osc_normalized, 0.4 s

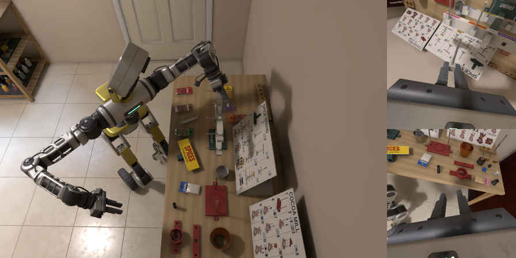R 446 -353 216, 55 52 -66, 83 -44 34, 26. L 465 302 414, 64 0 -77, -56 69 -46, 15. Base. Camera 961 -332 1402, -41 35 -84, 69 72 -4

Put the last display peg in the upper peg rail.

[0.000, 0.000, 0.000, 0.000, 0.000, 0.000, 0.53, 0.000, 0.000, 0.000, 0.000, 0.000, 0.000, 1.00, -0.588, 0.000, 0.003]
